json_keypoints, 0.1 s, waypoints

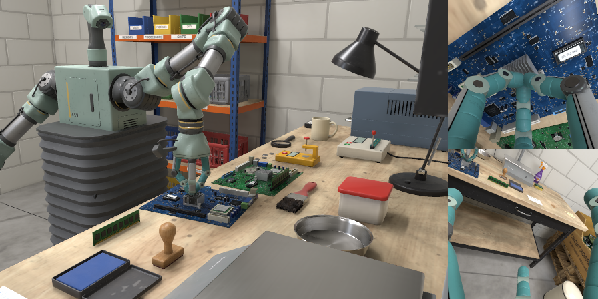R 430 -118 201, 19 98 -7, 98 -20 -1, 142, tips 0 -82 147, 71 41 147, -71 41 147. L 245 558 41, 0 0 -100, 13 -99 0, 0, tips 0 7 141, 5 -3 141, -5 -3 141. Camera 973 1078 383, -83 -49 -25, -51 86 1
{"right": {"points": [407.0, -235.7, 209.6, 350.8, -102.4, 201.7, 509.8, -134.1, 200.1], "thumb": [0.0, -81.8, 146.7], "index": [70.7, 40.8, 146.7], "middle": [-70.7, 40.8, 146.7]}, "left": {"points": [245.3, 557.5, 161.3, 246.3, 547.6, 41.3, 243.7, 567.5, 41.3], "thumb": [0.0, 6.7, 141.4], "index": [5.4, -2.8, 141.4], "middle": [-5.3, -3.0, 141.3]}}

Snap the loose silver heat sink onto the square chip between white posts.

{"right": {"points": [406.0, -234.7, 210.1, 349.9, -101.5, 202.3, 508.9, -133.2, 200.8]}, "left": {"points": [244.5, 557.7, 176.3, 246.2, 548.6, 56.2, 243.7, 568.4, 56.3], "thumb": [0.0, 4.9, 140.8], "index": [0.5, -0.4, 137.4], "middle": [-1.0, -0.6, 137.4]}}
